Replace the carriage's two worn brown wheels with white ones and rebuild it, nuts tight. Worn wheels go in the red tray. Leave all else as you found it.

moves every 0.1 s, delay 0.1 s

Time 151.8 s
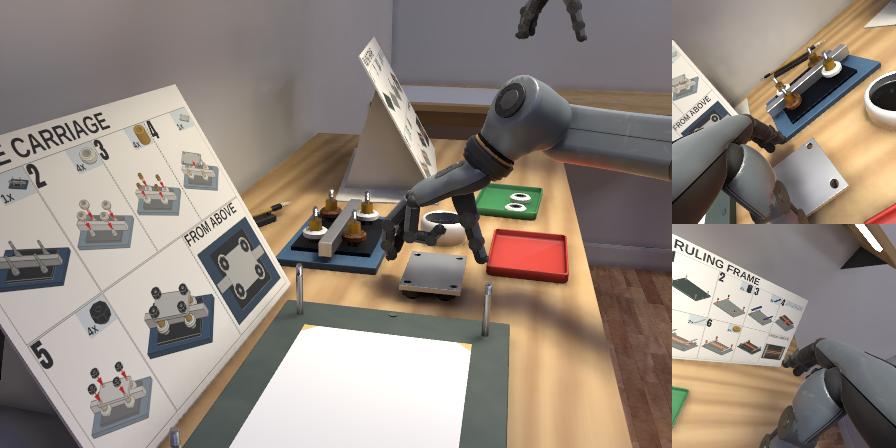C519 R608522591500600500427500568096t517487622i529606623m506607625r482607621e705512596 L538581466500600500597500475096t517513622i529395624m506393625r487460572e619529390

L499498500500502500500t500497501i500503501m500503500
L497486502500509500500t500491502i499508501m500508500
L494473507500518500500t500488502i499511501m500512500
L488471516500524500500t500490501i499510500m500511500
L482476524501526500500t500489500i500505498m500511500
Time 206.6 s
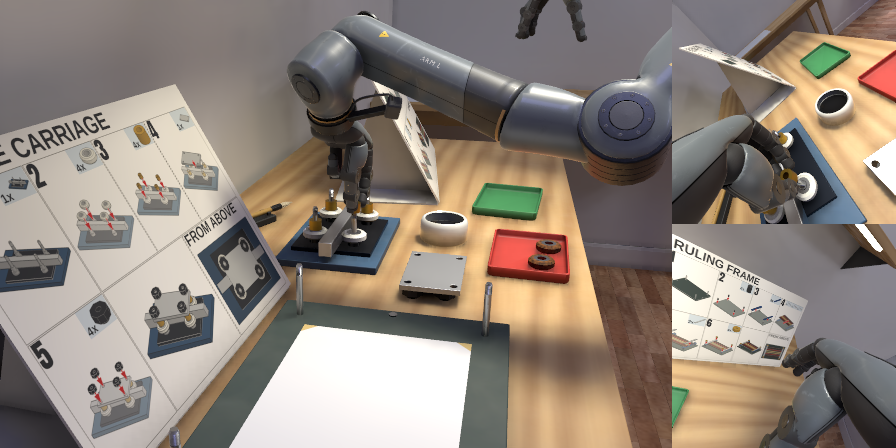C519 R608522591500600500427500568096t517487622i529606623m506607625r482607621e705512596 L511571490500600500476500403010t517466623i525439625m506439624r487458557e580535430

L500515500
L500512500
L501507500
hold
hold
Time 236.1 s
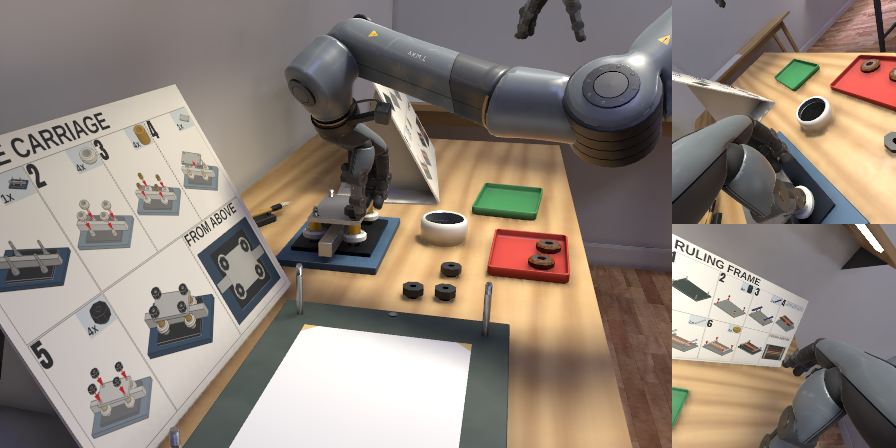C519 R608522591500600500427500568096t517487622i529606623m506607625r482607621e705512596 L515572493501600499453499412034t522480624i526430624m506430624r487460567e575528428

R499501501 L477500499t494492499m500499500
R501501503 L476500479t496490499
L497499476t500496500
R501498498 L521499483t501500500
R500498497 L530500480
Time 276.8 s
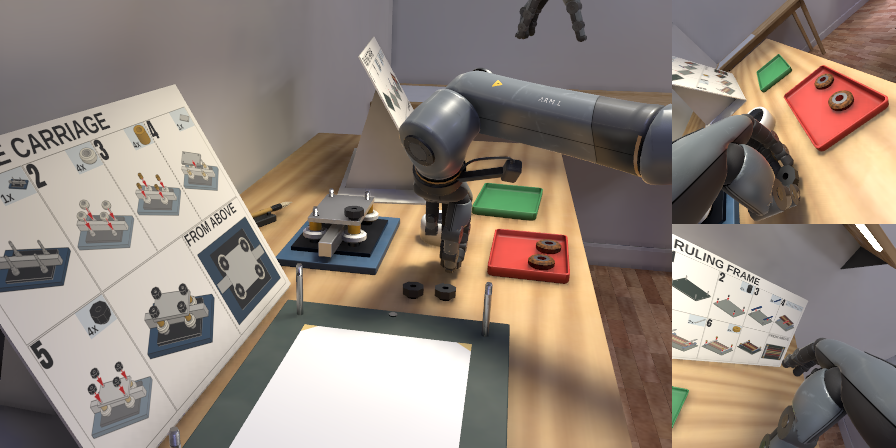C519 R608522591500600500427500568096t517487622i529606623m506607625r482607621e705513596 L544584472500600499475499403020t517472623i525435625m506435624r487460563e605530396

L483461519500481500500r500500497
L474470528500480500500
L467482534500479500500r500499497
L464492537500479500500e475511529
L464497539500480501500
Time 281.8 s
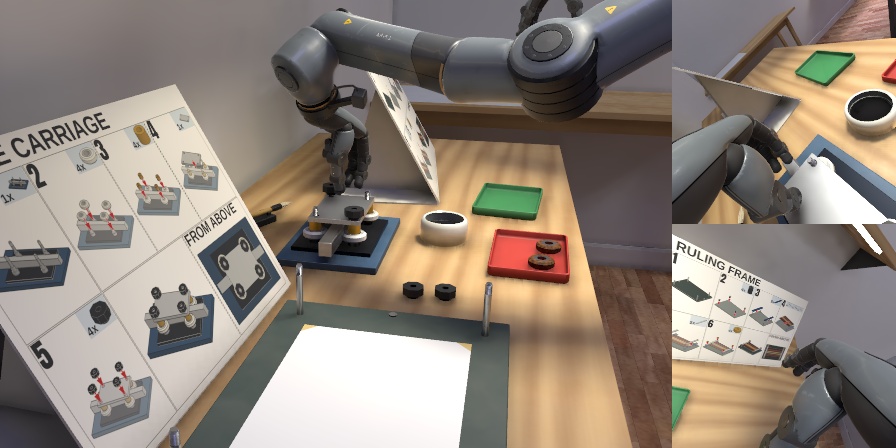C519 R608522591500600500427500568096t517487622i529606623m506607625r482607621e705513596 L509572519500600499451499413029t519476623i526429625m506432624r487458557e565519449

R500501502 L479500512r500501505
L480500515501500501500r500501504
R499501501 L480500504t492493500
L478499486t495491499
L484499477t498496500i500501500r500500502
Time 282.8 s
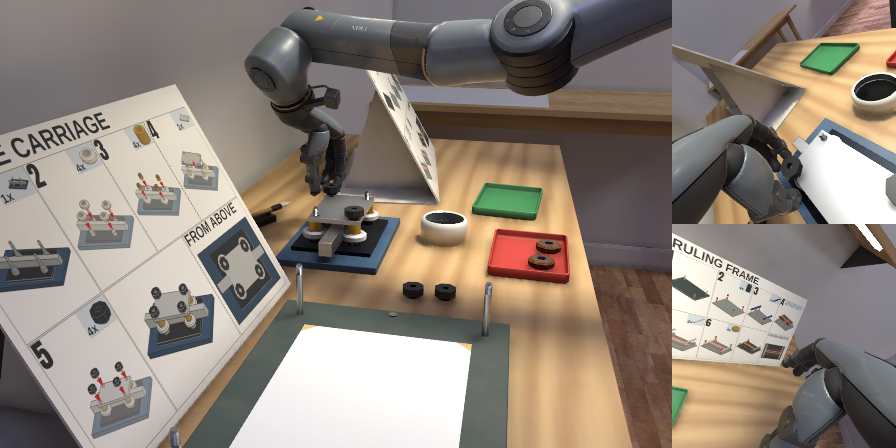C519 R608522592500600500427500568096t517487622i529606623m506607625r482607621e705513596 L501572516499600500451499413034t516477623i526424625m506429624r487460565e562514455

L523501490i499507499m500503500
L519501518i500501500m500509499
L506501531i500498501m500507499
R500502503 L489501521m500502499r500500501
R501502504 L481500513m500499500
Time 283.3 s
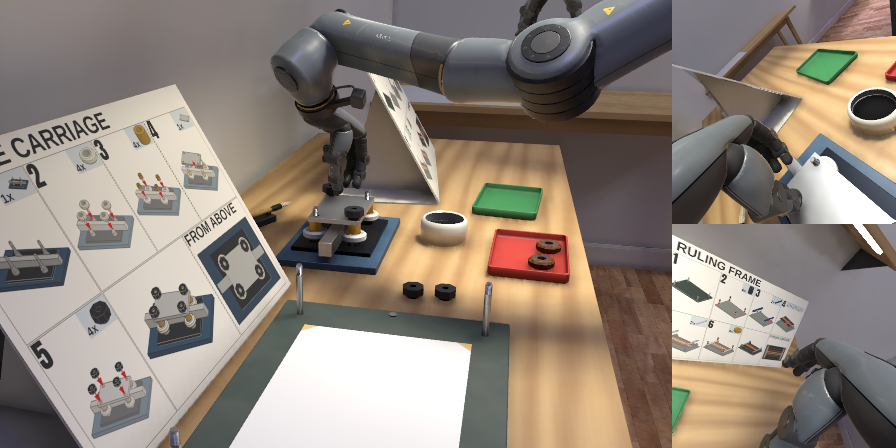C519 R607522591500600500427500568096t517487622i529606623m506607625r482607621e704513596 L507572519500600499452499412032t520479624i526430625m506431624r487460566e565519451

R501500501 L482499517t496498500
R500500500 L483499512t495494500
L481499494t496490499
L479499477
L489500478t500499500
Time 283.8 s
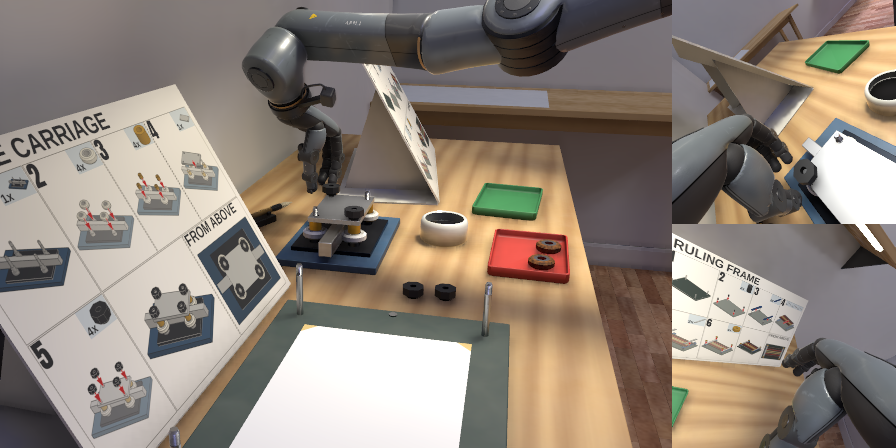C519 R608522592500600500427500568096t517487622i529606623m506607625r482607621e705513596 L497572520500600500451500413030t515476624i526429625m506429625r487460566e561507466

R499499497 L505500486t501501500
R499499498 L514501492
R500499498 L518501491t501501500
R500499498 L521501484i499507499
L523501478i499508498e511518457
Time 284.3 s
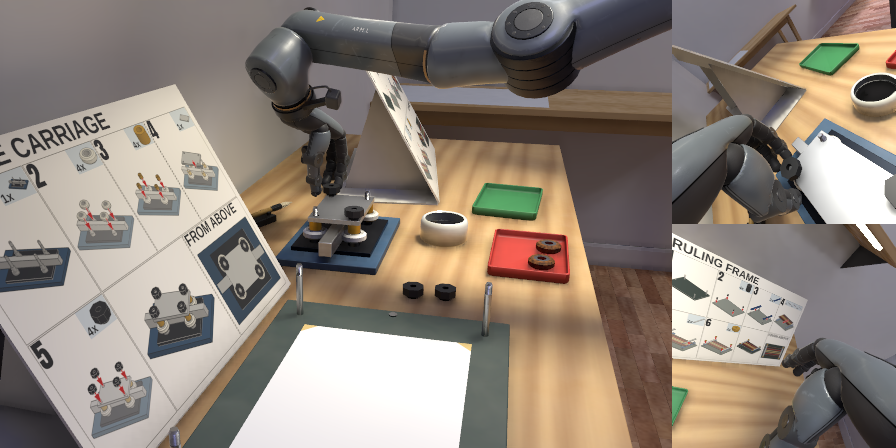C519 R608522592500600500427500568096t517487622i529606623m506607625r482607621e705513596 L503572515499600500451500413035t517477624i526426625m506425626r487460566e564517450

L521502494m500505499
L517502523i500501500m500509498
R500500500 L504501531i500498501m500507498
R502501504 L487500519m500501500
L480499512
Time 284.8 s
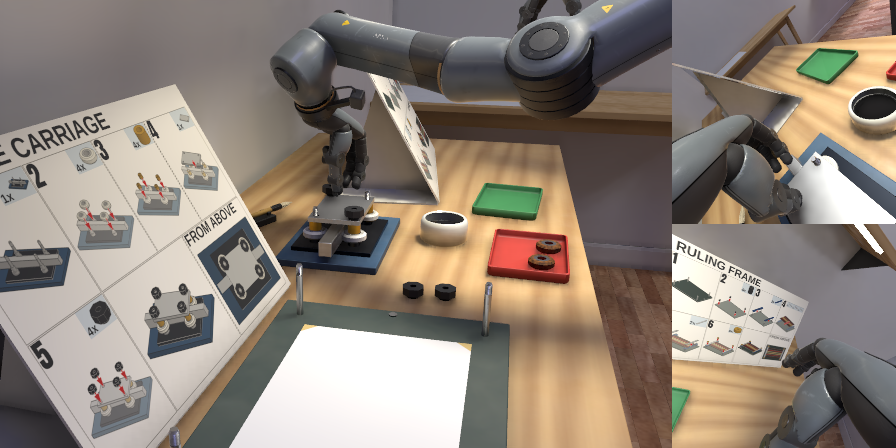C519 R607522591500600500427500568096t517487622i529606623m506607625r482607621e704513596 L508572519500600499452499413031t519478624i526430625m506431624r487460566e565520448

L482499517
R499500500 L483499510t495493499m500499500
L482499493t496491499
L480499477t499494499
L489500478t501499500
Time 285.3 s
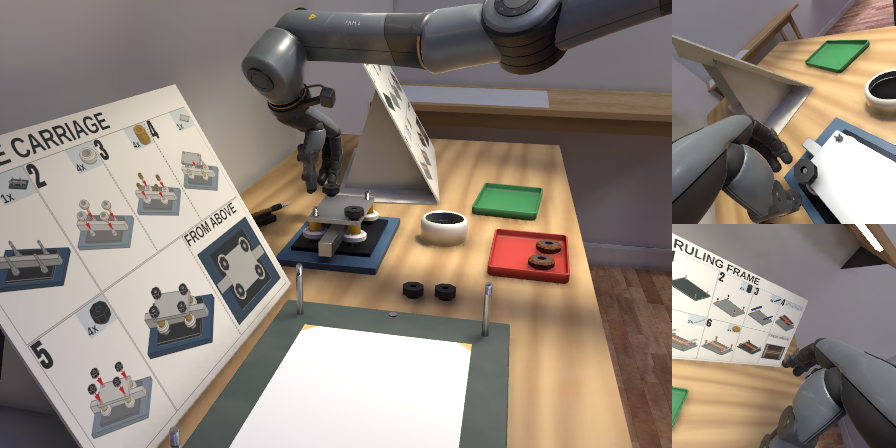C519 R608522592500600500427500568096t517487622i529606623m506607625r482607621e705513596 L498572521500600500451500413031t515477624i526430625m506429624r487460566e561509464

R499499498 L504500487
R499500498 L514501492
R499500498 L518501491t500501500
L520501486t500501500i499506499
L522501479i499508499
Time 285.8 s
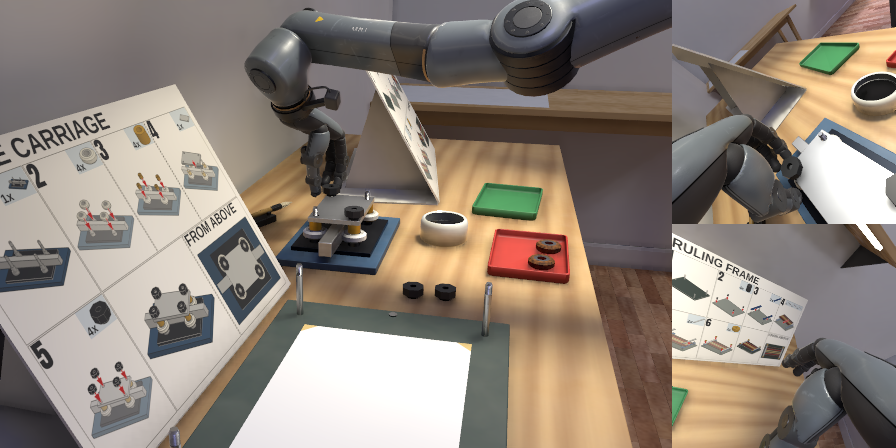C519 R608522592500600500427500568096t517487622i529606623m506607625r482607621e705513596 L501572516499600500451499413034t517477624i526424625m506429625r487460566e562514455

R500499498 L522502490i499507499
L519502518i500502500m500509498
L507500531i500499500m500508498
R501501503 L490500521i500498500m500502500
L481500512m500499500
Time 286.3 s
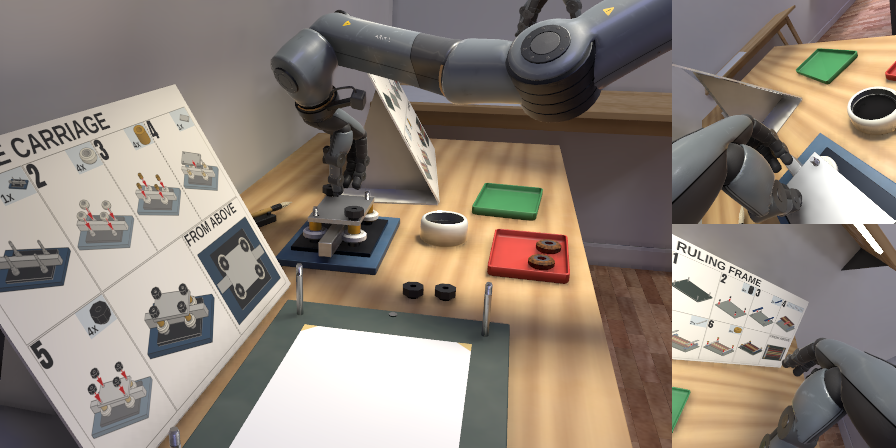C519 R607522591500600500427500568096t517487622i529606623m506607625r482607621e705513596 L507572519500600499452499412032t521479624i526430625m506431624r487460566e565519451

R501500501 L482499517m500498501
L483499513t495494499
L483500496t496490499
L481500481t498492499
L485499477t500498500
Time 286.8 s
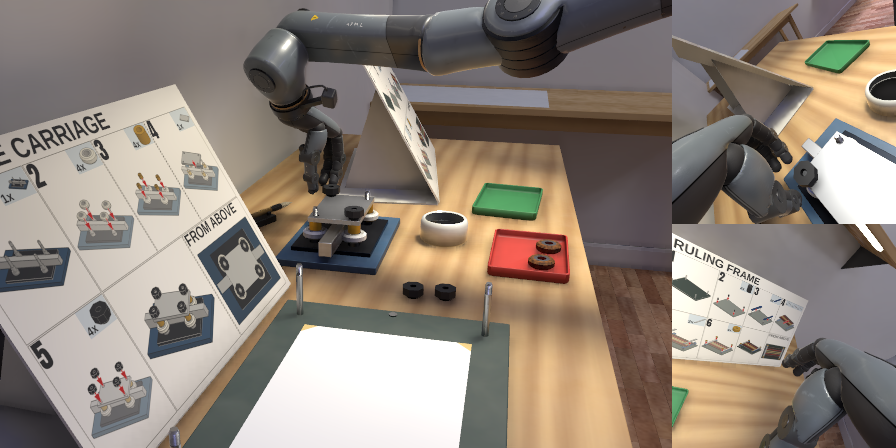C519 R608522592500600500427500568096t517487622i529606623m506607625r482607621e705513596 L497573520500600500451500413030t515476623i526430624m506429625r487460566e561507466

R499499497 L499499484t501501500
L510500491
L516501492
R501499498 L519501490i499506499
L521501482i499508499
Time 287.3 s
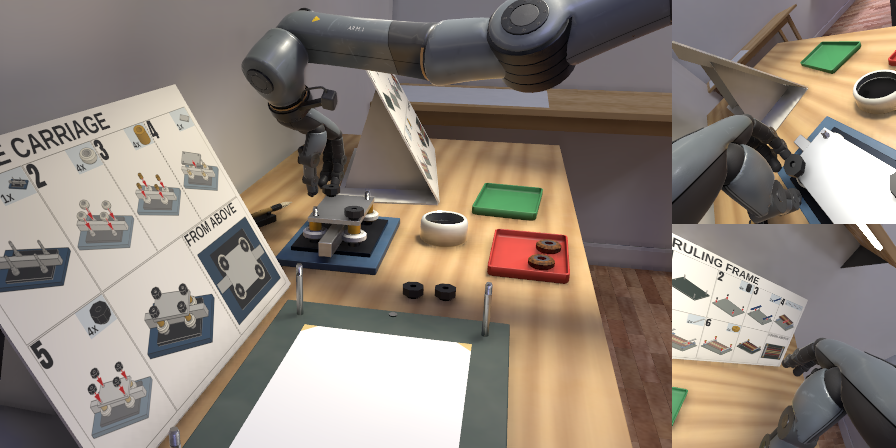C519 R608522592500600500427501568096t517487622i529606623m506607625r482607621e705513596 L501572516499600500451499413034t516477623i526424625m506429625r487460566e563516454

R500499498 L522501481i499509499
L521502502m500507498
L514501528i500499500m500510497
R500500501 L498500529
R501501504 L484500515m500501500
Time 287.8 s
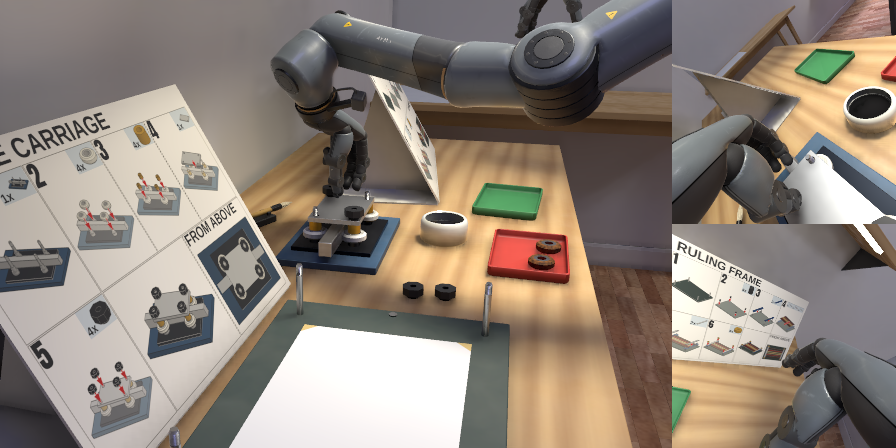C519 R607522590500600500427500568096t517487622i529606623m506607625r482607621e704513596 L508572519500600499452499412030t518477624i526430624m506431624r487460566e566520450

L481499514m500498501
R500500500 L482500517m500498501
L484500506t495492499
R501501503 L484499490t498491499
L482499477t500496500
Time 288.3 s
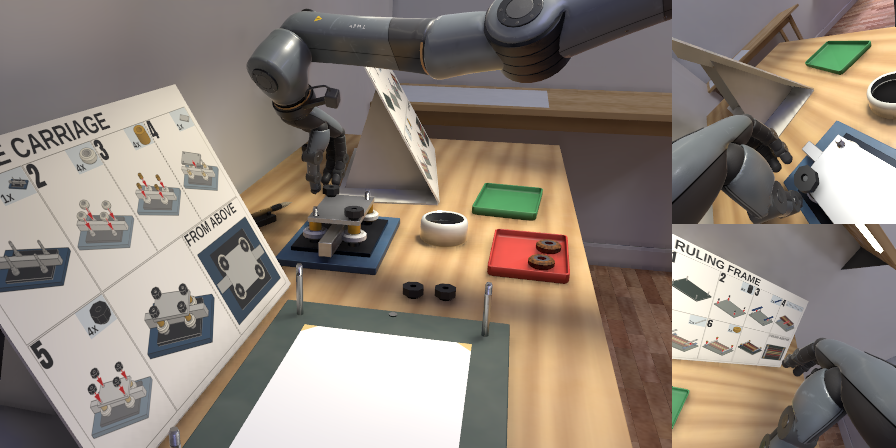C519 R608522592500600500427501568096t517487622i529606623m506607625r482607621e705513596 L499573522500600500451500413031t516477623i526430624m506429625r487460566e562509465

R500499498 L491500480500501500500t501500500
L504500488e505520483
R498500499 L511501491499499500500i500501500e510537470
L515501490
R501499497 L518501488i499506500
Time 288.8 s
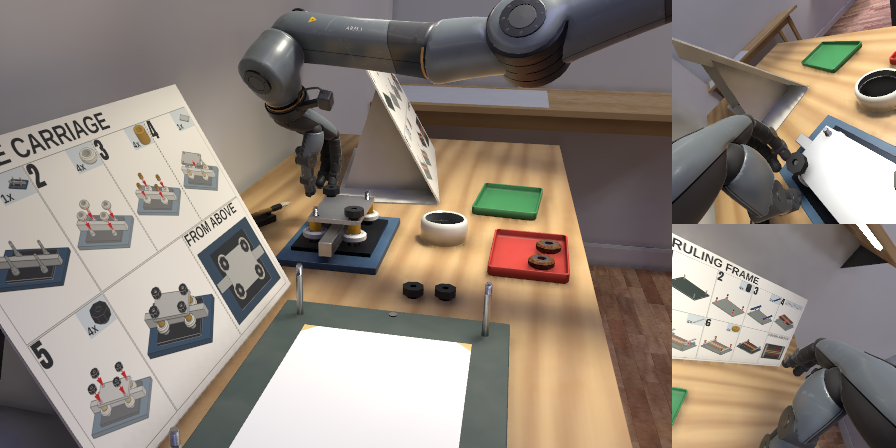C519 R607522592501600500427501568096t517487622i529606623m506607625r482607621e705513596 L499572517500600500451500413034t516477623i526424625m506429625r487460566e562513462

L521501481i499508499
R499499498 L521501481i499508499
L515502495i500503499m500508498
R500499499 L504501512i500499500m500510498
R501500501 L491501519i500497500m500508498
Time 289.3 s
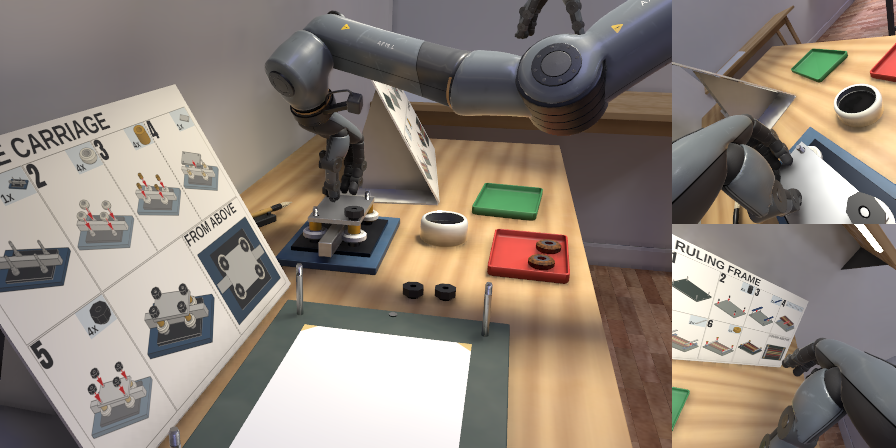C519 R607522591500600500427500568096t517487622i529606623m506607625r482607621e704513596 L507573512499600499452499412031t516477623i525432624m506427625r487460566e568525448

R501501503 L484500516
R501501502 L488500509
R501500500 Lm500501499
Lm500497500
L501499498m500497501
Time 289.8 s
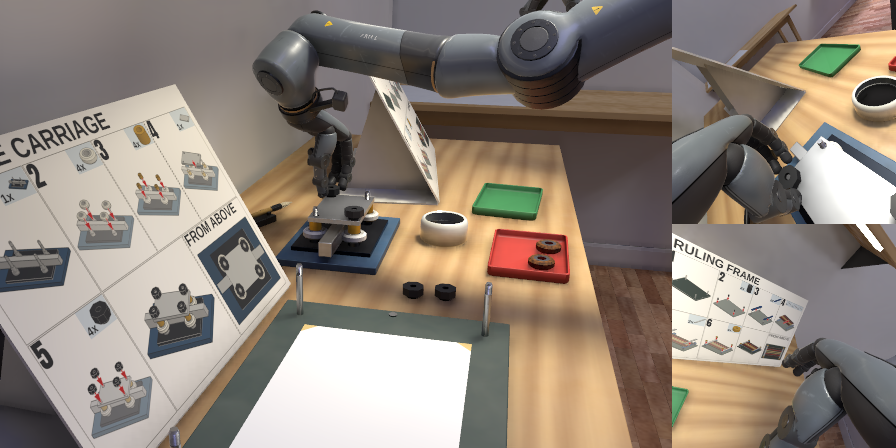C519 R608522591500600500427500568096t517487622i529606623m506607625r482607621e705513596 L503573518500600499452499412029t516477623i526429624m506433623r487460566e565519457

R500500500 L497499499m500497501
L485500501
L478499500
L481498495i500502500
L491500492500501501500i500504500
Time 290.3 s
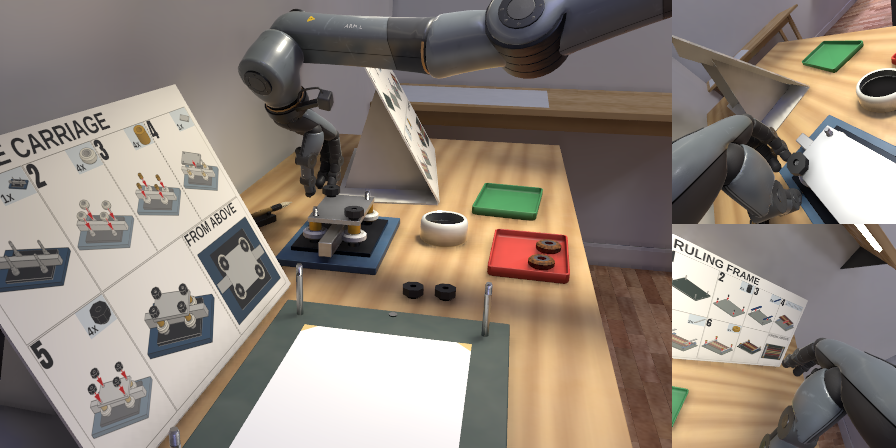C519 R608522592500600500427500568096t517487622i529606623m506607625r482607621e705513596 L496573518500600500451500413033t516477623i526425625m506429624r487460566e561507468

L504500494i499506500e505519491
R499499498 L513500493500500500500e513539477
L517501490i499507499e514538475
R501499498 L519501487
L522501481i499512498
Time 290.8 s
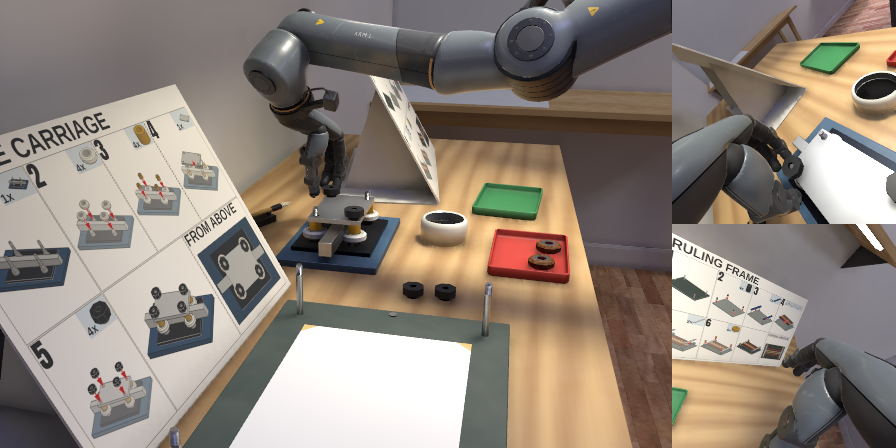C519 R608522592500600500427501568096t517487622i529606623m506607625r482607621e705513596 L501572516499600500451500413034t516477623i526424626m506429624r487460566e565517462

R500499498 L522501480i499511498
L515501494i500504499m500508499
L504501512500494499500i500497500m500509498
R500500501 L491500519500475500500i500495501m500507499
R501501503 L485499516499458500500
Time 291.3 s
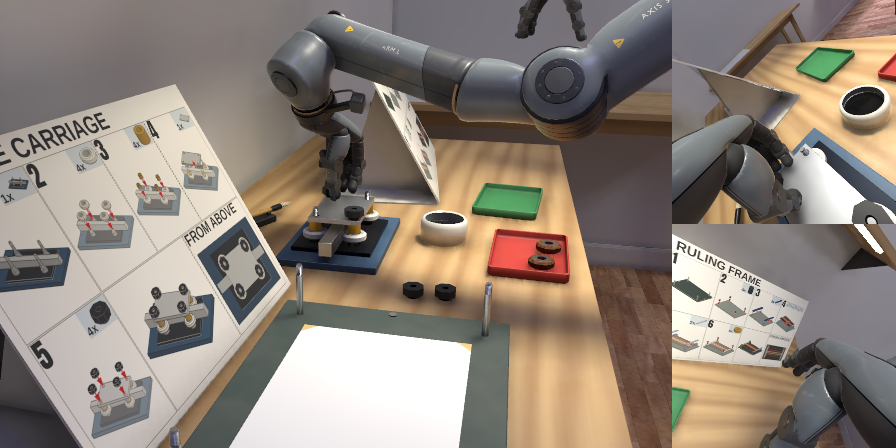C519 R607522590500600500427500568096t517487622i529606623m506607625r482607621e704513596 L507572514500600500459500409030t516477623i525433624m506429624r487460566e571528453

L490499508500452501500
R501499499 L498499502501451501500i500499500m500502499
L501499500501450501500m500498500e536530497
L501499501500450501500m500497500
L502500501500450501500m500497501
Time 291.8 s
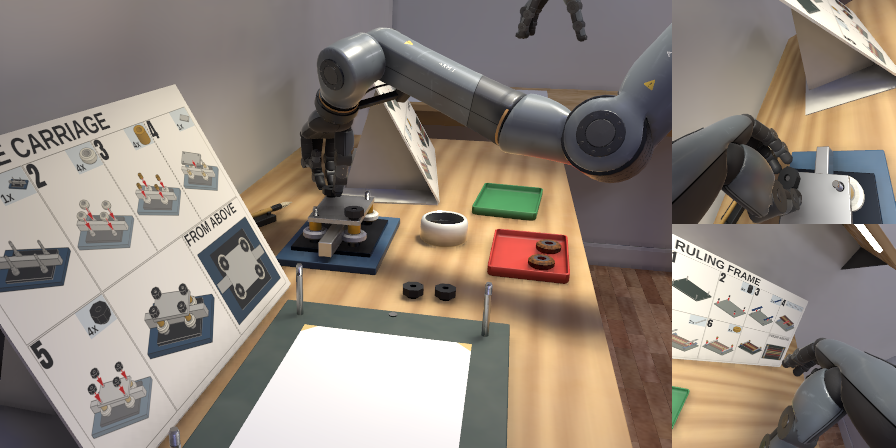C519 R608522591500600500427500568096t517487622i529606623m506607625r482607621e705513596 L503572517501600499547499412030t516477623i526430624m506431624r487460566e584541450

L501500501500450502500
L501500500500450501500e520508520
L502499500500450501500e507501516
R499500499 L501499500499450501500e496496513
L500500500499456501500e492493516
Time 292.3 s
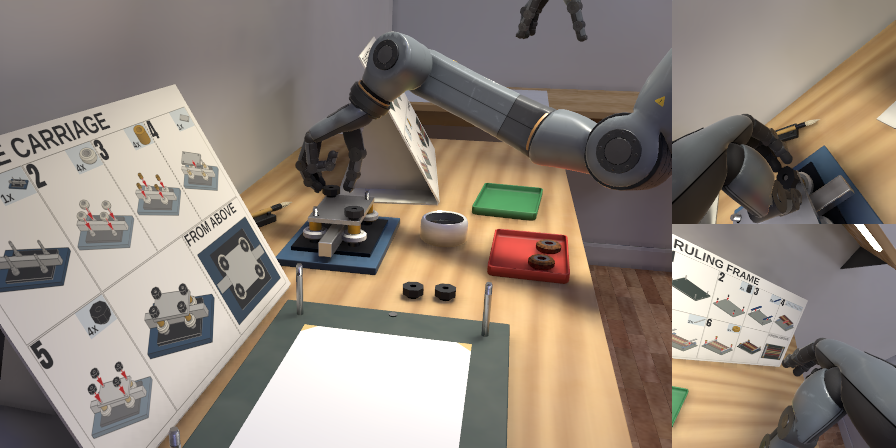C519 R608522591500600500427500568096t517487622i529606623m506607625r482607621e705513596 L504572517501600501599499486031t516477623i526430624m506429625r487460566e596547459

L500500499499475501500
L500499500499492501500
L501499499
hold
L500500499t500496500i500503500m500504500
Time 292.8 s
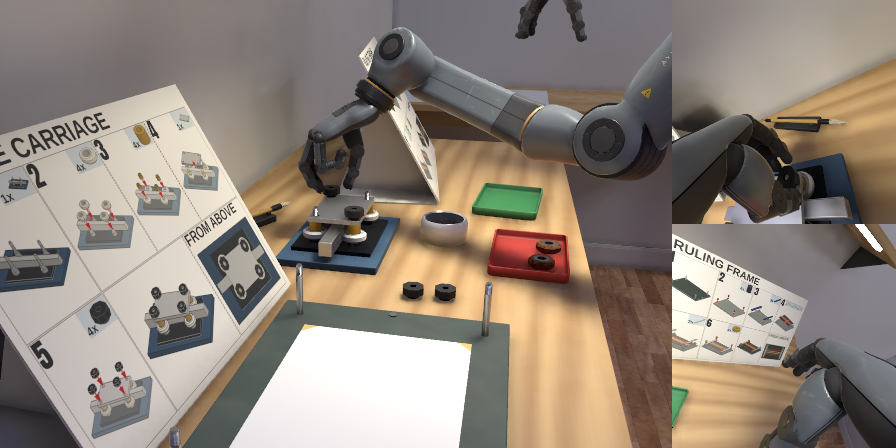C519 R608522591500600500427500568096t517487622i529606623m506607625r482607621e705513596 L504572518500600500598500518031t516477623i526430624m506429625r487460566e594545463

L498500499t500495500i500504500m500506500
L498500498500501500500i500504500
L499500498500502500500t500496500i500504500m500499499
L500500499500505500500t500497500i500504500
L501502499500511499500t501496499i500502500m500504499
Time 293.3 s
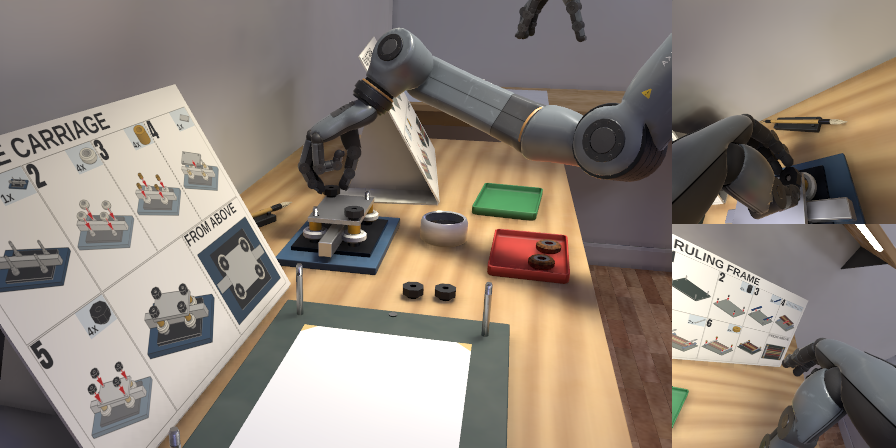C519 R608522591500600500427500568096t517487622i529606623m506607625r482607621e705513596 L503572517500600500599500514022t517472624i525434625m506432624r487460566e593545462

L501504499500520499500t501487496i500506498m500510498r500500498
L501506499500534499500t502479493i499511496m500514496r500500497
L501507498500546499500t502476491i499513496m500513495
L501507498500550499500t502476491m500513495r500500497
L500507498500546499500r500500497
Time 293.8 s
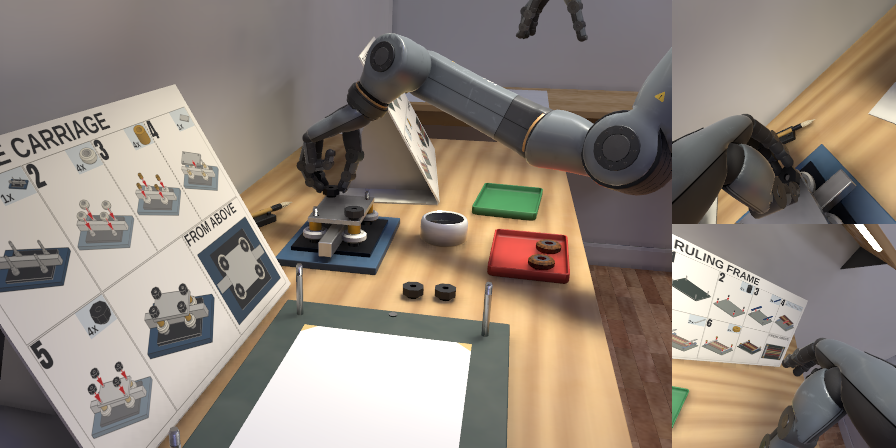C519 R608522591500600500427500568096t517487622i529606623m506607625r482607621e705513596 L503572517500600499591500458018t518469623i525435624m506435624r487460564e592546453

L500507498501532498500t501477492i499513496
L500507498501520498500r500500497
L500507498500515499500
L500507498500513499500
R499500500 L499507498500513499500m500514495r500499498
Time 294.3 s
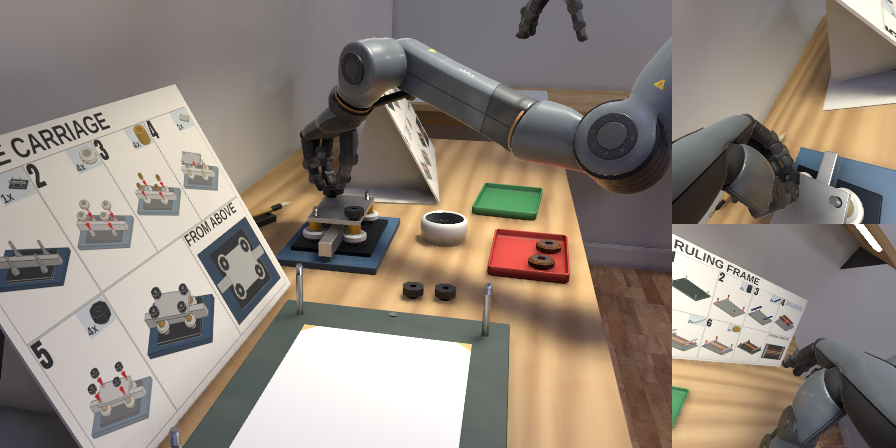C519 R608522591500600500427500568096t517487622i529606623m506607625r482607621e705513596 L503572517499600500560500420017t517469623i525435624m506435624r487459559e586542444

L499507498499513499500
L500507498499513499500
L499508498500513499500t501482494i499510497m500511496r500499499
L499508498500513498500t500485495i499509497m500510496
L499507498499514499500
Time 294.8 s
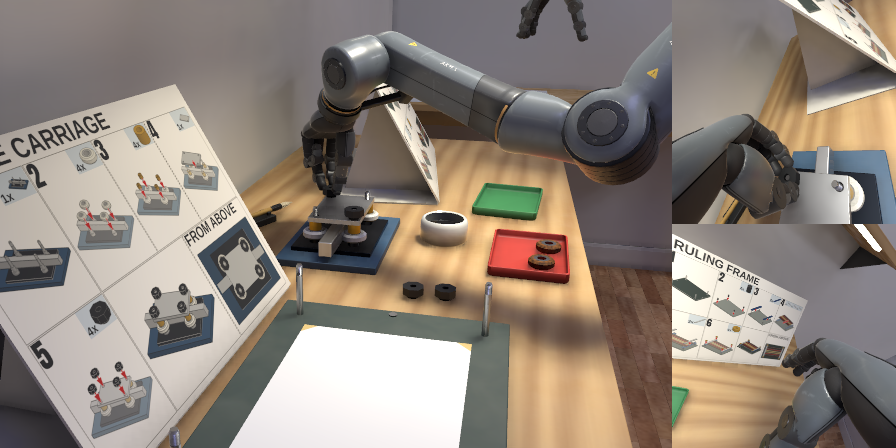C519 R608522591500600500427500568096t517487622i529606623m506607625r482607621e705513596 L503572517499600500536500407018t517469623i525435624m506435624r487458557e581538442

L499507498499514499500
L499507498499513499500
L499507497500513499500t501482495r500500501
L499506497500513499500t501481494m500511496
L499506497499513499500
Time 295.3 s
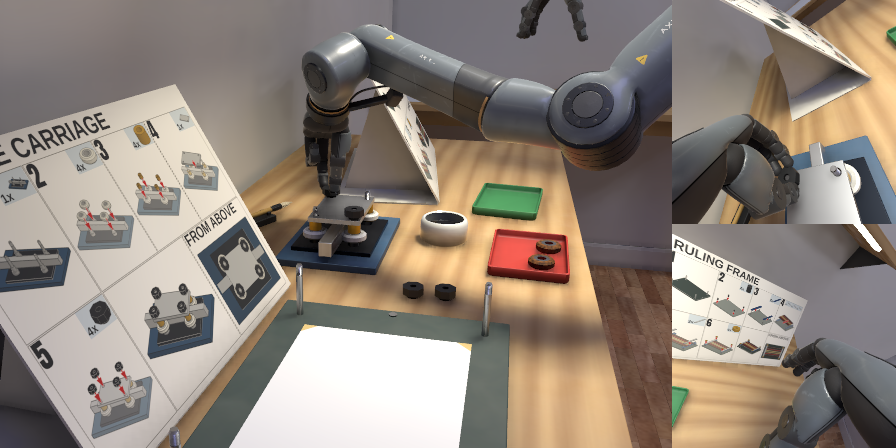C519 R608522591500600500427500568096t517487622i529606623m506607625r482607621e705513596 L503572517499600500511500401018t517470623i525435624m506435624r487458558e576533444

L499507497499514499500t501480493i499511497m500512496
L499507497499514499500
L499507497499513499500t501478492m500513495r500500499
L499507497499513499500
L499507497499513499500t501478492i499513496m500514494
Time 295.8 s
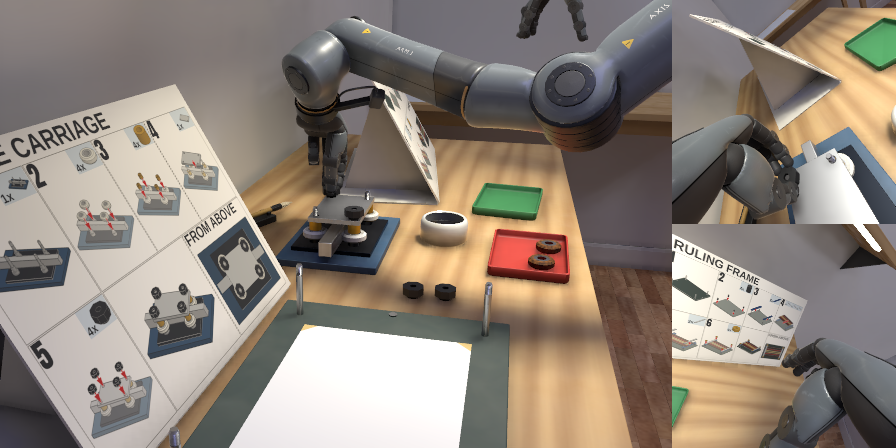C519 R608522591500600500427500568096t517487622i529606623m506607625r482607621e705513596 L503572517499600500485500401017t517469622i525435624m506435624r487458557e571528447

L499507497499513499500
L499507497499514499500
L499507497499514499500
L499507497499513499500
L498507497499513499500t501479493i499512496m500513495
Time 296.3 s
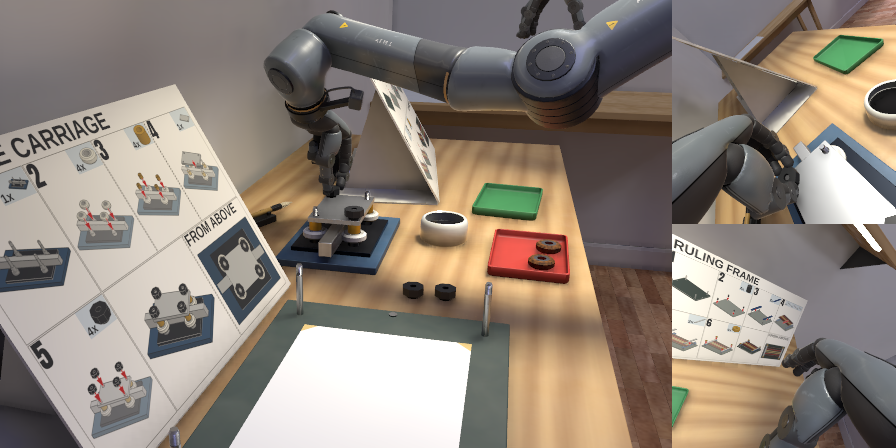C519 R608522591500600500427500568096t517487622i529606623m506607625r482607621e705513596 L503572517499600500461500408017t517469622i525436624m506435624r487458557e567522453

L498507496499513499500
L499507496499513499500
L499507496499512499500
L499507496499507499500t501481494i499511497
hold
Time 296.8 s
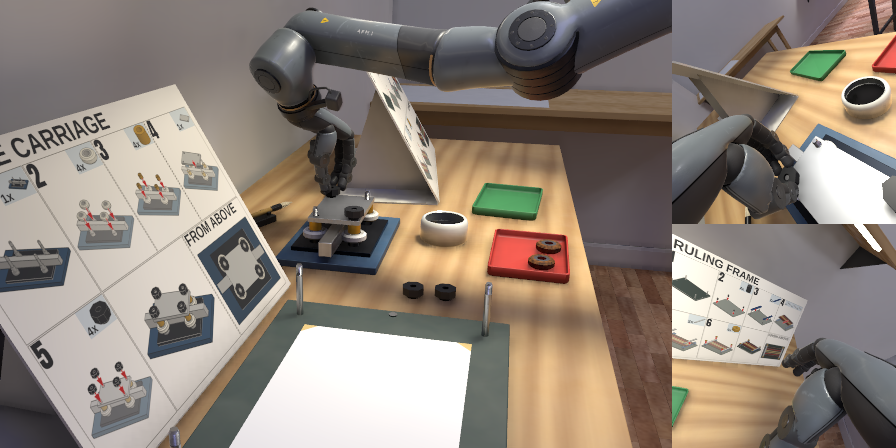C519 R608522591500600500427500568096t517487622i529606623m506607625r482607621e705513596 L503572517499600500443500418017t517469622i525435624m506435624r487458557e564517459

hold
L499502500t500487496i500507498m500508497
L499502500499499500500t500497499i500502499m500502499
Lt500501500i500499500m500499500
Lt500501500i500499500m500499500
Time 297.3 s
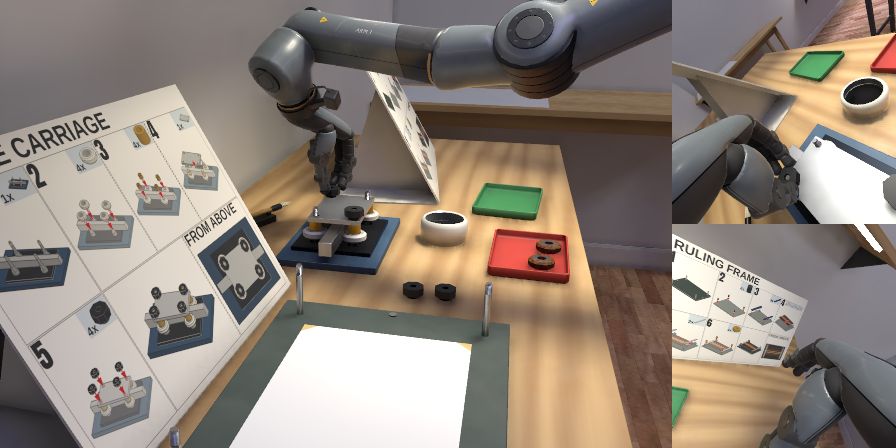C519 R608522591500600500427500568096t517487622i529606623m506607625r482607621e705513596 L503572517499600500443500418020t517470623i525434624m506433624r487458557e564516459

Lt500502500i500499500m500499500
L500502500500497500500t500503500i500498500m500498500
R500500500 L500503500500483500500t500504500i500497500m500497500
L500503500500468500500m500497500
L501501500500460500500m500499500
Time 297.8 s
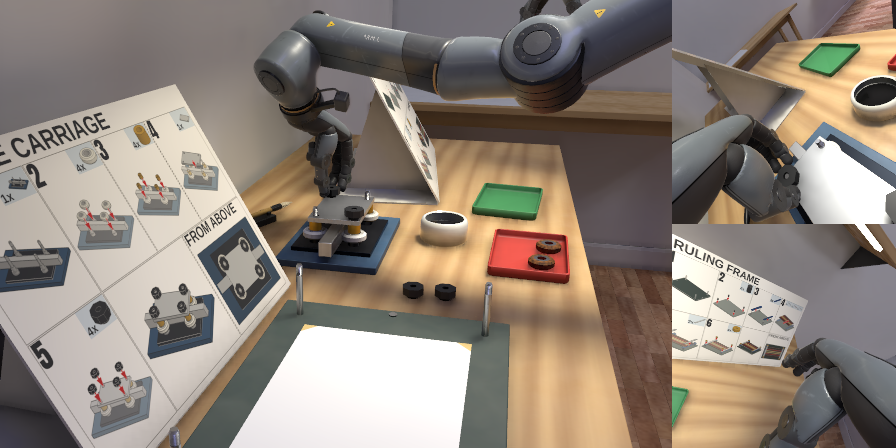C519 R608522591500600500427500568096t517487622i529606623m506607625r482607621e705513596 L503573517500600499465499406028t517474623i526430625m506430624r487458557e568523452

L502499501500458500500t500501500r500501501
R500500500 L502500501501459501500r500501502
L501501501501459501500t500502500r500501505
L501501501500459500500t500502501r500501505
L501500501500461500500i500499500r500501506e524520503
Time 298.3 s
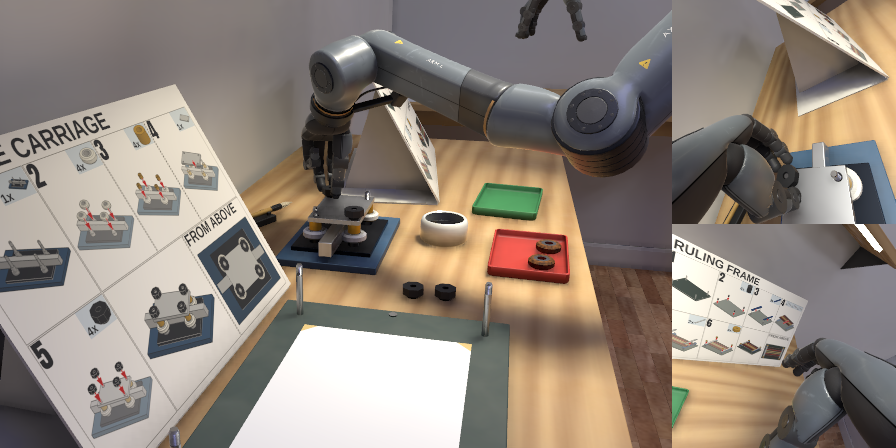C519 R608522591500600500427500568096t517487622i529606623m506607625r482607621e705513596 L503573517501600499543499409030t517476623i526430625m506430624r487459561e581538441

L501500501500476501500r500501505
L501501501500492501500
hold
L500501500
hold
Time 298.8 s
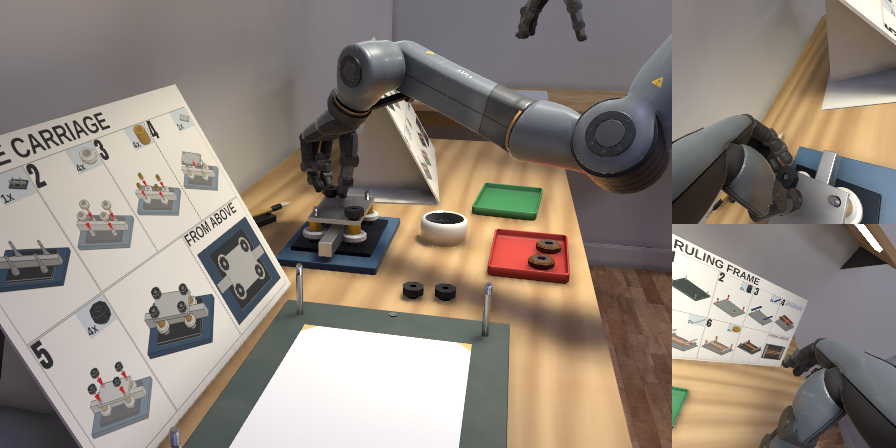C519 R608522591500600500427500568096t517487622i529606623m506607625r482607621e705513596 L503573517500600500561500421031t517477624i526429625m506430624r487460566e585541442

hold
hold
L500500501
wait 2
L501500500
hold
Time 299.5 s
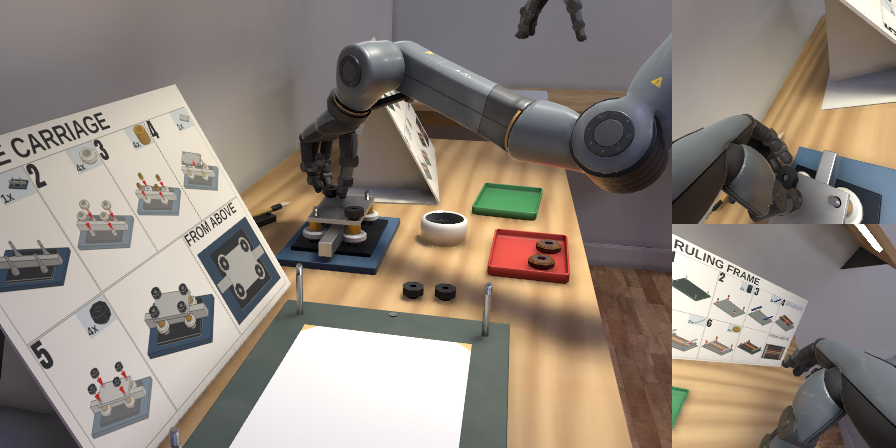C519 R608522591500600500427500568096t517487622i529606623m506607625r482607621e705513596 L503573517500600500561500421031t517477624i526429625m506430624r487460566e585541443

Lt500495500i500505500m500504500
hold
Lt500495500i500505500m500504500
Lt500496500i500505500m500499500
L500501499t501491498i500504499m500504499r500500499
L500503499t502481494i499509497m500509497r500500497
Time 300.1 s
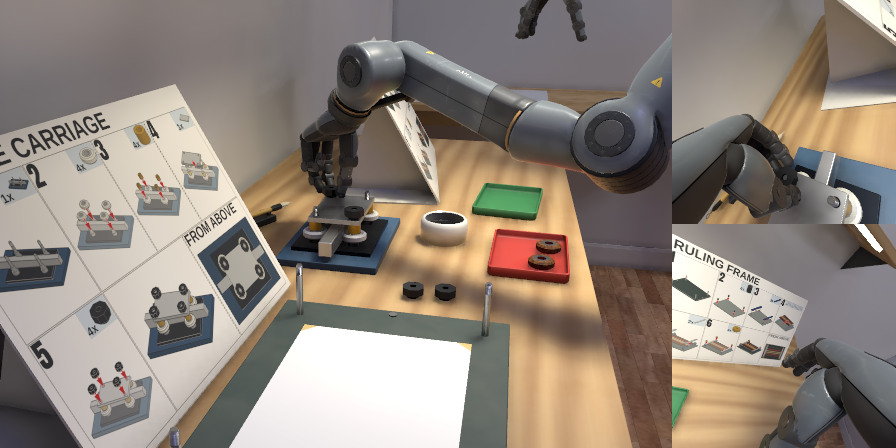C519 R608522591500600500427500568096t517487622i529606623m506607625r482607621e705513596 L503573517500600500561500421023t517472624i525434625m506432624r487460566e585541443

L500505499t502481494
L500506500i499509497m500509497r500500497
L499506500t502479493i499510497m500510496r500500497
L499506500t503477492i499512497m500511496r500500497
Lt503475491r500500497
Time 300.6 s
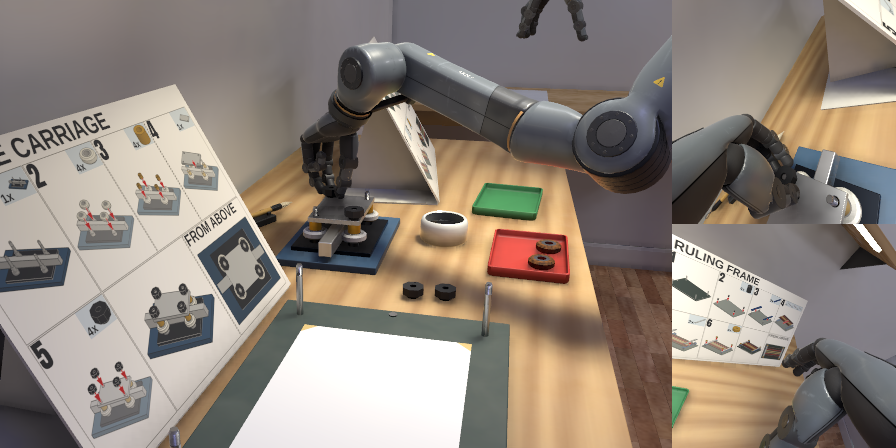C519 R608522591500600500427500568096t517487622i529606623m506607625r482607621e705513596 L503573517500600500561500421020t516471623i525435624m506434624r487460561e585541443

L500507500i499512496r500500497
hold
hold
Lr500499499
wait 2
L499507499499501499500r500499499
hold
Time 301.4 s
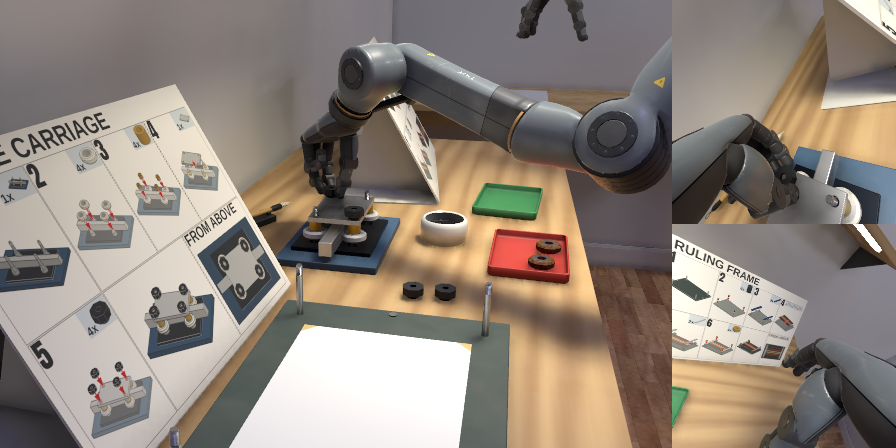C519 R608522591500600500427500568096t517487622i529606623m506607625r482607621e705513596 L504574517499600500561500421019t516471623i525435624m506434624r487459558e585541443

hold
Lt504476491r500499499
L499506500500501499500
L499507500500502499500
L500507499500503499500
L500506499499506499500
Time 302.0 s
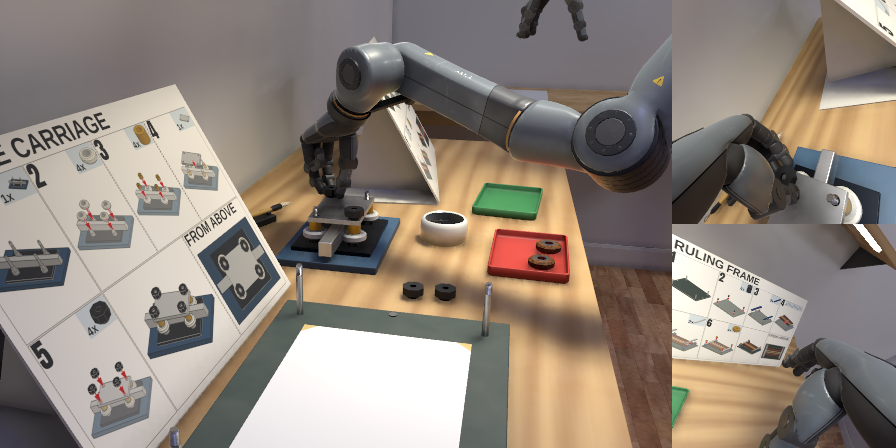C519 R608522591500600500427500568096t517487622i529606623m506607625r482607621e705513596 L503574517500600500559500419019t516471623i525435624m506435623r486457556e585541443

L499507499499510499500
L500507499499513499500
L500507499500514499500
L500507500500514499500
L500506499499514499500
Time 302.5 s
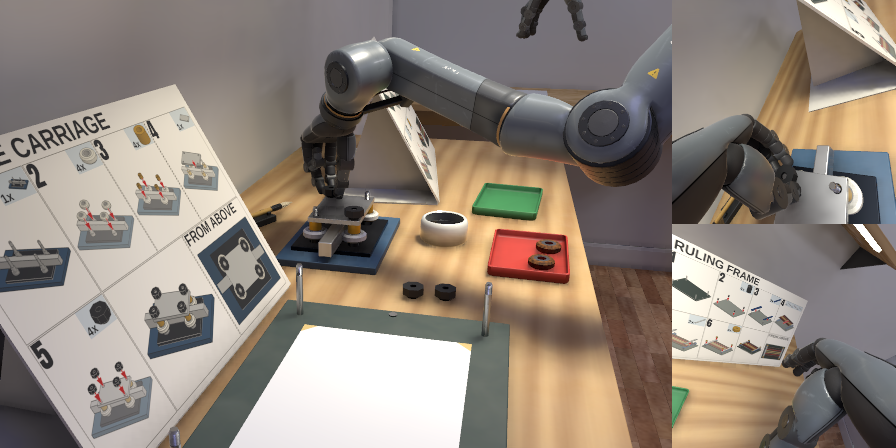C519 R608522591500600500427500568096t517487622i529606623m506607625r482607621e705513596 L503574517500600500543500410018t520470623i525435624m506435623r486457556e582538442

L501506500499512499500t498477492
L499501501500496500500
hold
Lt496476491m500508497
hold
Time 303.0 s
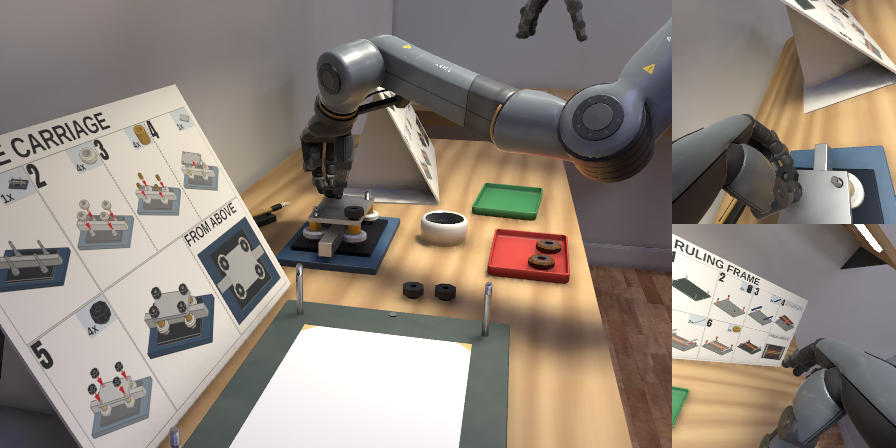C519 R608522591500600500427500568096t517487622i529606623m506607625r482607621e705513596 L503574517500600500537500407018t520470623i525435624m506436623r486457556e580537441

hold
L499501500500505500500t498473490i499514496m500510496
L499501500500510500500t498470488i499515495m500511495
L499501500500512500500i499516495m500512495
L499501501500512500500
